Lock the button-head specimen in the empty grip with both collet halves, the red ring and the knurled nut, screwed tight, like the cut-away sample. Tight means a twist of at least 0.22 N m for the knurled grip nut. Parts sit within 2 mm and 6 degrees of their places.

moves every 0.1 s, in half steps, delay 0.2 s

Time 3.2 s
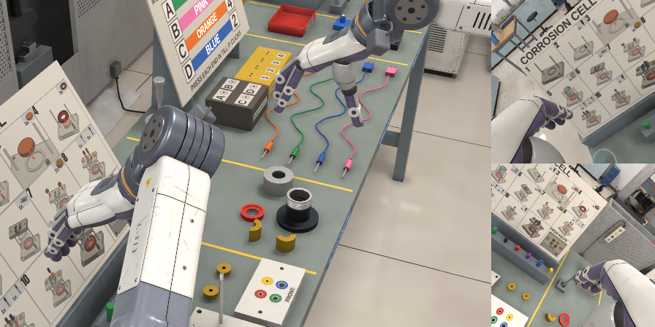C535 R531657507500600500405500532096t515488623i521606624m504606625r487607622l472604602e636620491 L464670440500600500595500468096t515512623i521394624m504394625r487393622l472396602e485655355

hold
B500495504
B500482515
B500467526
B499459532
B498461530
B498473522
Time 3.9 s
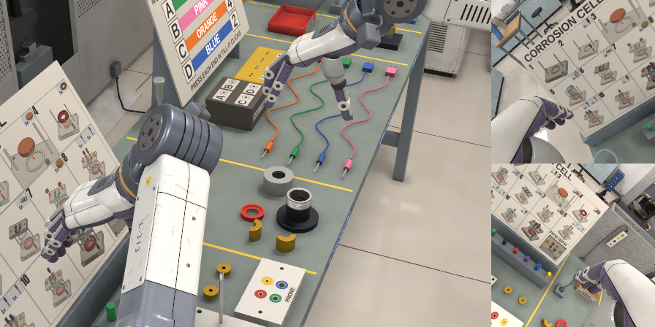C535 R525657515500600500403500525096t515488623i521606624m504606625r487607622l472604602e631620504 L463670443500600500597500475096t515512623i521394624m504394625r487393622l472396602e490655359

B499489509
hold
hold
hold
hold
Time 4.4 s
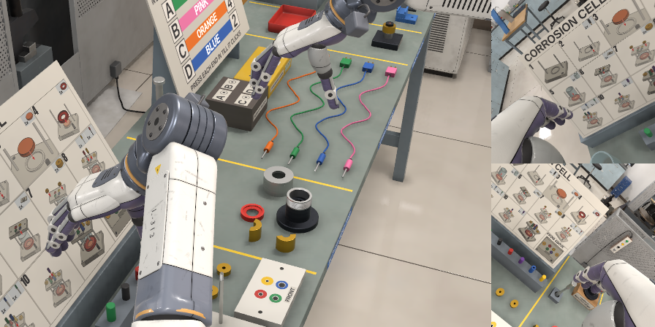C535 R523656516500600500402500522096t515488623i521606624m504606625r487607622l472604602e629620512 L463670443500600500597500478096t515512623i521394624m504394625r487393622l472396602e493655362

hold
hold
hold
hold
Ri499500500m500490500r500497501
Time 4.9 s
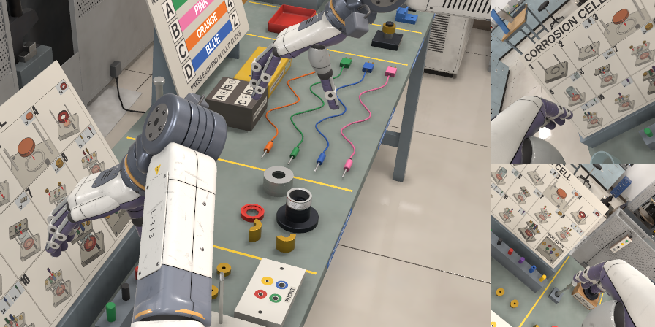C535 R523657517500600500403500522096t515488623i521606624m504606625r487607622l472604602e629620512 L463670444500600500597500478096t515512623i521394624m504394625r487393622l472396602e493655362

Ri497500500m500466493r500476499l501488505
Ri495500500m501445471r501442481l504457504
Ri495500500m502450457r502440455l507437481
Rm502472461r503461449l506449456
Rm501492479r502489464l503477457
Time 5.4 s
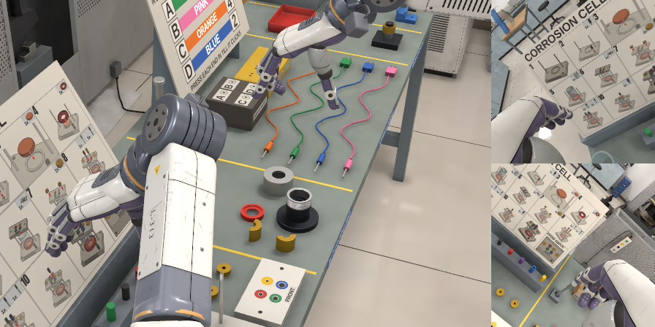C535 R523657517500600500403500522075t515488623i517605624m505552599r488551604l476562606e629620512 L463670444500600500597500478096t515512623i521394624m504394625r487393622l472396602e493655362

Rm501497492l500498474
Rm500500495r500500495l500501494
R498502501t500503501i500494501m500500496l500501496
R481514514t500512502i500483502
R457532529500498500500t500511501i500483501r500500499
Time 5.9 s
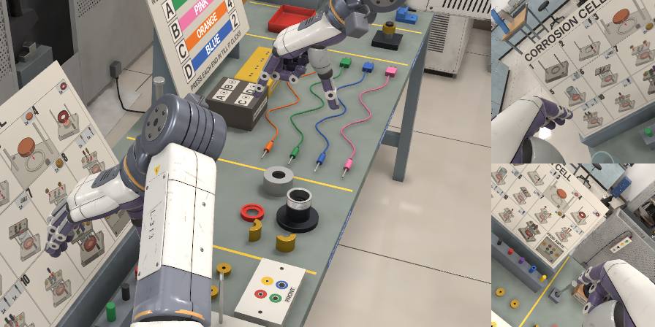C535 R523657517500600500403500522069t515489623i515602625m506544575r490540567l478539561e629620512 L463670444500600500597500478096t515512623i521394624m504394625r487393622l472396602e493655362

R433552547500496500500t500513500i500487500
R414566559500494500500t500509500i500489500e420516531
R408572565500492500500t500511500i500487500e408498520
R407574563500492500500t500513500i500487500e401482508
R410574559501492502500i500495500e396486504
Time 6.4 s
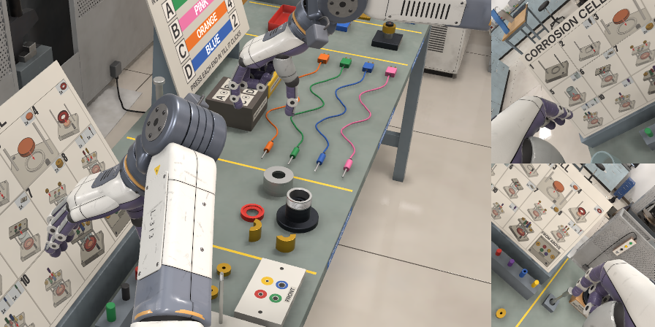C535 R504672530501600499402501517038t515508625i515578625m506544575r490540566l478539559e612622518 L463670444500600500597500478096t515512623i521394624m504394625r487393622l472396602e493655362

R411578558502492503500t500510500i500496500e394506505
R415586560502490503500t500501500i500496500l501500500e394524505
R420590560501490502500t501514498i502481496m500500498r500500498l501500498
R434586549501490502500t500501500i500499500m500500499r500501500l501500500
R455574533t501515497i501489497m500500498r500500499l500500499
